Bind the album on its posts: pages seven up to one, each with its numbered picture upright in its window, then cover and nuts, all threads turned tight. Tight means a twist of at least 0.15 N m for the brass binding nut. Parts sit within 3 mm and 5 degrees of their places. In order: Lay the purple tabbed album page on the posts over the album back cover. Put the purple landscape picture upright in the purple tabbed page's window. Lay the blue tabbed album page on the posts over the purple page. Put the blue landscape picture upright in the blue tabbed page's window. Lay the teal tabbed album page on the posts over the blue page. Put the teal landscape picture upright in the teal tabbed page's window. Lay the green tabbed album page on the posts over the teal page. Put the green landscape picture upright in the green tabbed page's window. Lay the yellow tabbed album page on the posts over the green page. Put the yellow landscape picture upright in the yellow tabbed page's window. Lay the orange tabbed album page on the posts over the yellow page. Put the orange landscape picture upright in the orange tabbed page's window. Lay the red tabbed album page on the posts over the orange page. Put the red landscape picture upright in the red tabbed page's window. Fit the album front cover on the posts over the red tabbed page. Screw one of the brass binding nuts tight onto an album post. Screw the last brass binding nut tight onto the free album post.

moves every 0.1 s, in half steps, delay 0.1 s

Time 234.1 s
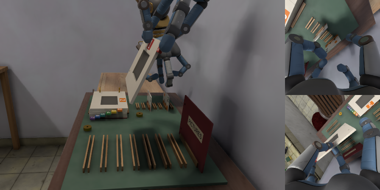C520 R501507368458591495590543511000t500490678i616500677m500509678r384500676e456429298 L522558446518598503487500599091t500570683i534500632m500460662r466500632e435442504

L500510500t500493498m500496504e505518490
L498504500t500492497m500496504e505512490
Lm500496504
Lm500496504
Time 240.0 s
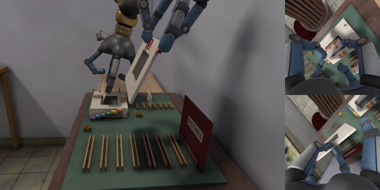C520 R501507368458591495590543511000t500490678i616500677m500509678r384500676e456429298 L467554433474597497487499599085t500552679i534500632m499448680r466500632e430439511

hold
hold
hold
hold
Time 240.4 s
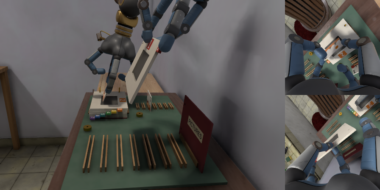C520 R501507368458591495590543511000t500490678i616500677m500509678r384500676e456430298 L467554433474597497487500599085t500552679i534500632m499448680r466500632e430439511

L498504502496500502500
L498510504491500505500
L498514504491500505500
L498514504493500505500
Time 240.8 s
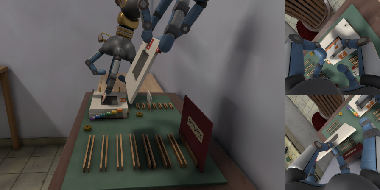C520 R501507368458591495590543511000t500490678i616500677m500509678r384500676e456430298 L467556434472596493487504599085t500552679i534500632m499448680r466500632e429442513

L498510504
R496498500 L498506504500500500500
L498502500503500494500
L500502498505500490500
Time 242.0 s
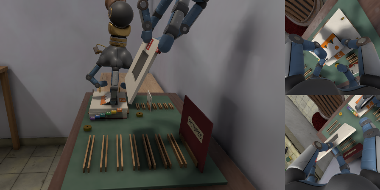C520 R501507368458590495590543511000t500490678i616500677m500509678r384500676e456430298 L471565434493600500487500599085t500552679i534500632m499448680r466500632e431439511

L498504500500500496500
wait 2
Lt500500499
hold
Lt500500498
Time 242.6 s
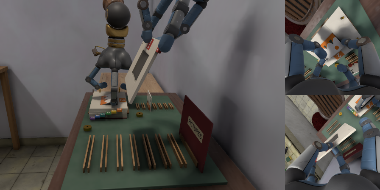C520 R501507368458590495590543511000t500490678i616500677m500509678r384500676e456430298 L471566434495600500487500599086t500553679i534500632m499448680r466500632e431440511

hold
L498500502t500498499
Lt500497500
Lt500498502
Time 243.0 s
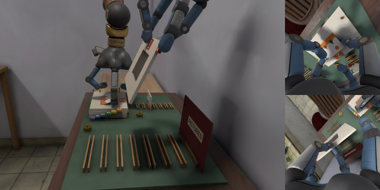C520 R501507368458591495590543511000t500490678i616500677m500509678r384500676e456430298 L471566434495600499487500599086t500553678i534500632m499448680r466500632e430440512

Lt500498502
Lt500497501
Lt500506501m500496500
Lt500506500
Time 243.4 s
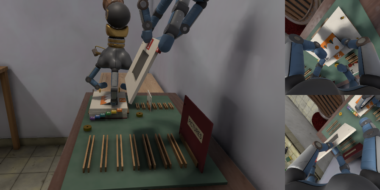C520 R501507368458591495590543511000t500490678i616500677m500509678r384500676e456430298 L471566434495600499487500599087t500554680i534500632m499448680r466500632e430440512

Lt500504499m500495500
Lt500504499m500494501
Lm500494501
Lm500494501
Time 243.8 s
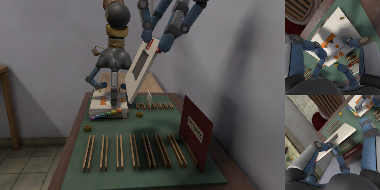C520 R501507368458591495590543511000t500490678i616500677m500509678r384500676e456430298 L471566434495600500487500599097t500560679i534500632m499444680r466500632e430440512

Lm500494501
Lm500494501
hold
Lm500495500
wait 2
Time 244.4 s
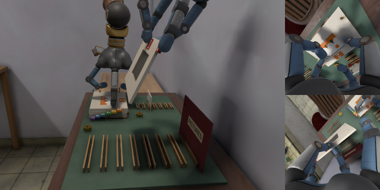C520 R501507368458591495590543511000t500490678i616500677m500509678r384500676e456430298 L471566434495600499487500599102t500561679i534500632m499439680r466500632e430440512

L498492500m499498500
L498482500500504496500m499499501
L496470500501512488500t500499500m500501500
L494464499504520480500m501501499
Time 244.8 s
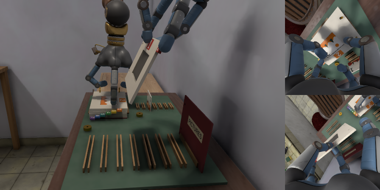C520 R501507368458590495590543511000t500490678i616500677m500509678r384500676e456430298 L471562434499600500491500600104t500561679i534500632m498438681r466500632e430437513

L488464497507530471500e499452492
L479468492512538463500
L465472484514540457500m501499499
L452476477519538454500t500500499
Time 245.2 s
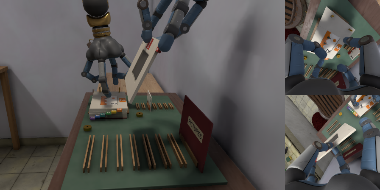C520 R501507368458590495590543511000t500490678i616500677m500509678r384500676e456429298 L468555433526596505517490598102t500560679i534500632m500439679r466500632e429426511

L445476470519538454500
L443480468518534458500
L452484475516526465500
L466490482513518475500
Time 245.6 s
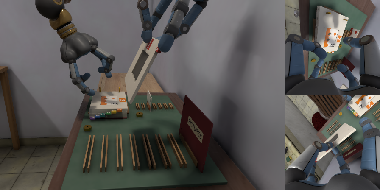C520 R501507368458590495590543511000t500490678i616500677m500509678r384500676e456430298 L458550426555583507534469589103t500560679i534500632m500438679r466500632e435429502

L481494490508510485500
hold
hold
hold
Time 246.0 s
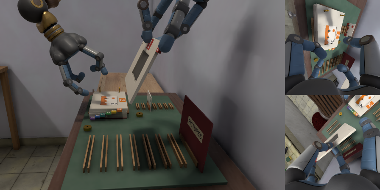C520 R501507368458590495590543511000t500490678i616500677m500509678r384500676e456429298 L456550425561579507536464586103t500560679i534500632m500438679r466500632e437431499

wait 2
Lt500504501i502500505m500496501r498500505
Lt500524502i519500526m500477501r481500526
Lt500550496i560500540m500450496r441500540
Lt500563484i585500527m500439487r416500527
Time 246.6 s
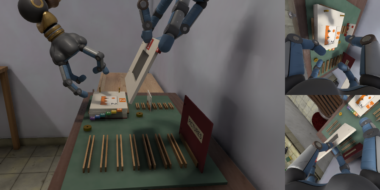C520 R501507368458591495590543511000t500490678i616500677m500509678r384500676e456429298 L456550425561579507536464586152t500586680i555500661m500415680r445500661e437431498

Lt500550479i583500501m500447481r418500501
Lt500527484
Li522500490r478500490
hold
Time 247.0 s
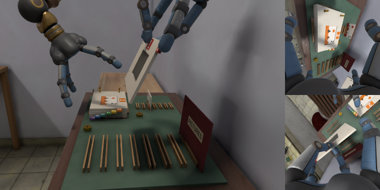C520 R501507368458591495590543511000t500490678i616500677m500509678r384500676e456429298 L456550425561579507536464586196t500629666i636500663m500363663r364500663e437431498

Lt500508493
L498498500t500485511i497500501m500503501r504500501
L499486494502500498500t500485512i490500505m500510504r510500505
L502470484503502494500t500488510i487500508m500513508r513500508e506476481
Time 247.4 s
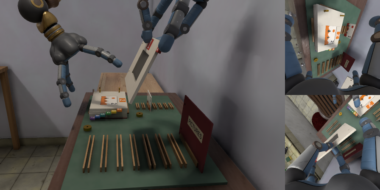C520 R501507368458590495590543511000t500490678i616500677m500509678r384500676e456429298 L456549425561579508536463586196t500624669i634500664m500366664r368500665e437431498

R495498506 L509448471505504490500t500493505i487500508m500513508r512500508e508464463
R495498514 L514428459507506487500t500500501i489500507m500512508r507500505e509454455
R492498537 L515416453510508485500t500499501i494500504m500506504r505500504e507452452
R489500563 L515412451510508483500t500498501i496500503m500504503r504500503e505478470
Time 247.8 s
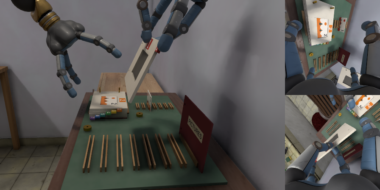C520 R500507372458590495590543511000t500490678i616500677m500509678r384500676e457430301 L459534416568572509536456582196t500620673i620500672m500380673r379500672e439421488

R485502587 L517414453510506483500t500493502i490500504m500510504r511500505e505484474
R484502601 L522420460510506481500t500499500i499500501m500501501r502500501e504470460
R483502607500498500500 L532440465508506479500t500496502i491500504m500509504r510500504e505474456
R484502601 L543468474507504475500t500487505i478500507m500522507r523500507e510494461
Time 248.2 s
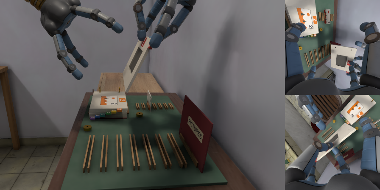C520 R497508392457590494590543511000t500490678i616500677m500509678r384500676e461432316 L466517407578562510534445577196t500616675i615500675m500385675r386500676e440416480

R485500585500500502500 L556500488505502470500t500501500i499500501m500501501r501500501e516520465
R487500565 L563522496503502470500i510500496m500490496r489500496e517538472
R492502537 L560530500502500478500e514540483
R494498516 L554528504501500486500e507530491
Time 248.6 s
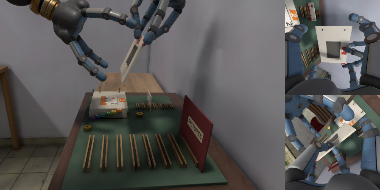C520 R495509407456590494589544511000t500490678i616500677m500509678r384500676e462433328 L480519406588546511523437574196t500616675i615500675m500385676r385500676e443421473

L542522504501500492500
R496496500 L528516503
L514508503
L504504502
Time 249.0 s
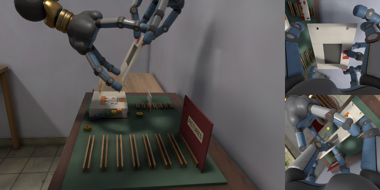C520 R495509407457590494589544511000t500490678i616500677m500509678r384500676e462433328 L487523406590542512521436574196t500617674i617500674m500383674r383500675e444424473

L500500502
hold
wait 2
Lt500493504i496500503m500504503r506500503
Lt500488504i490500504m500510504r511500504
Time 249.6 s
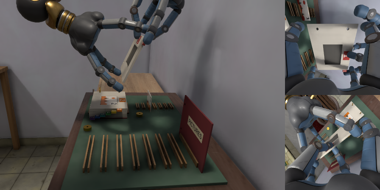C520 R495509407457590494589544511000t500490678i616500677m500509678r384500676e462433328 L487523407590542512521436574196t500617675i617500674m500383674r383500675e444424473

Lt500488503i488500504m500512504r512500504
Lt500493501i489500502m500511502r509500502
Lt500498501i490500501m500510501r510500501
Lt500509498i488500500m500512500r501500500
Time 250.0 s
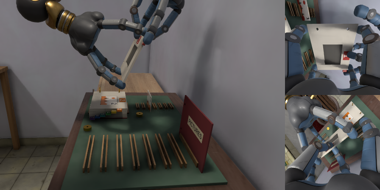C520 R495509407457590494589544511000t500490678i616500677m500509678r384500676e462433328 L487523407590542512521436574190t500605679i604500678m500396679r395500679e444424473

Lt500506499i495501502m499505502r505500502
Lt500496501i489501504m498512504r514500504
Lt500487504i478501505m499523505r526500505
Lt500487504i476500504m499526504r527499505
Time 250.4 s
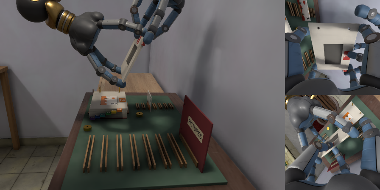C520 R495509407457590494589544511000t500490678i616500677m500509678r384500676e462433329 L487523407590542512521436574189t500608678i598500680m502400680r397501679e444424473

Li477501503m498525504r526498504
Lm496524504
Li479503503r524497504
Lm495523503r524496504
Lm494523503
Rt500511494m499485491 Li479504503
Rt500501500m500499500
Rt500499500m500501500
Rt500498499m500501499
Rt500498499m500501499 Li479505503m493523503r524495504
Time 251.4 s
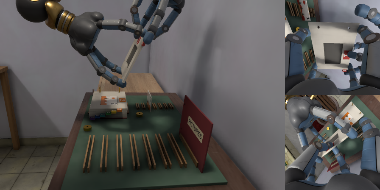C520 R495508408457590494589544511003t500489679i616500677m501512679r384500676e462433329 L487523407590542512521436574186t500607679i596498681m503402680r400502680e444424473

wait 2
Rt500501500 Lm492522503r524494504
Rm499500499
R498494500
R504486498 Li479506503r525493504
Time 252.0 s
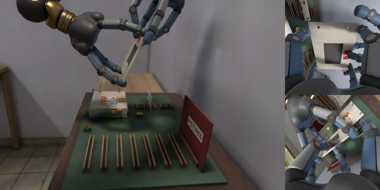C520 R495509407456590494589544511005t500488678i616500677m500513678r384500676e462433329 L487523407590542512521436574186t500607679i596499681m503402680r400502680e444424473

R512476497500500498500m499499500 L496500500
R522474484501500494500m500499500 L494506501500500502500
R534480465501500488500i502500499m500500501r498500499e497484486 L489512507499500506500
R544494444502500484500t500499500i515500492m500501500r486500492e494484465 L482516516499500514500t501489503i479507503m491522503r525492504
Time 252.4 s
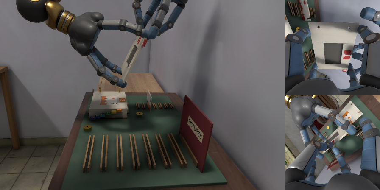C520 R499504405459591495590541512005t500488678i616500677m500512678r384500676e462430327 L487524407589544512522436574186t500607679i596499681m503402680r400502680e444425474

R552508427502500478500t500498501i520500489r480500488e493490449 L475522532497500528500e483502571
R555516417502500476500i520500488m500501500r482500489e492496439 L469526545496500540500e471500606
R557518417502500476500i516500489r488500492e490498441 L466524557495502548500
R555518419503500474500i510500491r492500494e488500438 L466524561495502552500
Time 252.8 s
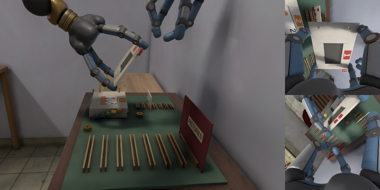C520 R512507389474597497596526512007t500486679i637500665m500513678r364500665e460427313 L481530415577564510535445576186t500607679i596499681m503402680r400502680e438422492

R555520417503502474500i506500494r493500495e486502440 L464528561494500554500t501489503i479508502m490522503r525491504e452464592
R552522421502502476500i505500496e485506446 L468532553494500554500e455502590
R550528429502500478500i503500497r495500497e489512455 L474544542492500554500e464520573
R540544448502500482500e491522467 L479558532492500554500
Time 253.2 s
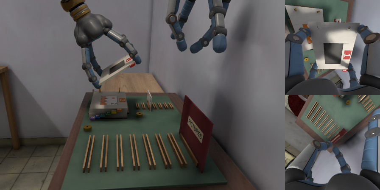C520 R526512372492600499599508512008t500486679i642500661m500514678r356500659e456428299 L472539427546589507553466578186t500607679i596499681m503402680r399502680e428420510

R523564472501500486500i505500496 L484570520494500554500
R509580495i503500497 L487572511493500550500t501489503m489522503r525490504
R501584512e512554519 L489566507494500540500
R496576520i505500496e513544528 L491552507497500528500
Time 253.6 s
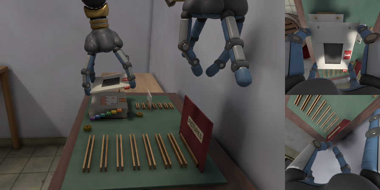C520 R531527367499600500599501512008t500486679i641500662m500514678r355500659e457436297 L468554430510600501561493579186t500607679i596499681m502402680r399502680e429429511

R494562523i503500497 L493532505499500514500
R492544519 L496514502500500504500t501489503i480509502r526489504
R493526513500500498500i505500496 L494504499
R495512508
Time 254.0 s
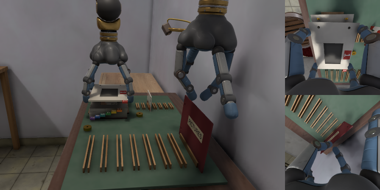C520 R531540371499600500599501512008t500486679i639500664m500514678r355500659e458442300 L467561431500600500562500579186t500607679i596499681m502402680r399502680e430434511

L498498500
R498500500i505500496 Lt501489503i480510502m488522503
hold
Ri502500498
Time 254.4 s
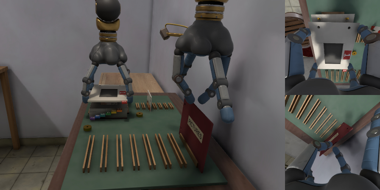C520 R531542372500600500599500512008t500486679i645500659m500514678r355500659e458443301 L467561431500600500562500579186t500608679i596500681m502402680r399502680e430434511

Lt501489503m488522502r526488503
L498498500
R498500500 L498498502
R500506500500500502500 L497500508500498500500
R502514500500500504500 L497502514
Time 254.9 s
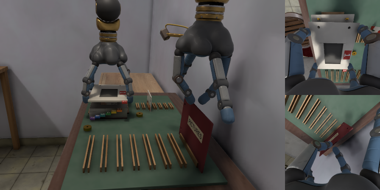C520 R531542372499600500599501512008t500486679i646500657m500514678r355500659e458444301 L467561432500600500561500579186t500608679i596500681m502402680r399502680e430434511

R502520500 L496502520500498502500
R500522502500500502500 L496504522500496502500
R498520502 L496506516t501488503i480510502m487522503r526487504
R498512500 L495510508
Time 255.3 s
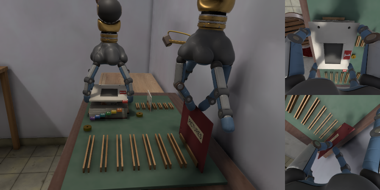C520 R532547372497600500599503512008t500486679i646500657m500514678r355500659e459448303 L466563436499600500559501580186t500608679i596500681m502402680r399502680e428435514

R498506498 L496512504e505508494
L498514502
L498514500
L498514498
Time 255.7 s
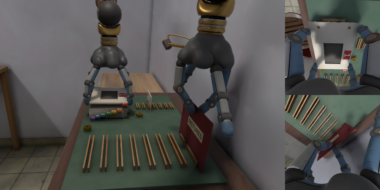C520 R532548372497600500599503512008t500486679i646500657m500514678r355500659e459448303 L466566436499600500559501580186t500607679i596500681m502402680r399501680e429437514

L498508500t501489503i481511502m486522502r526487503
L496504500
hold
R496498500
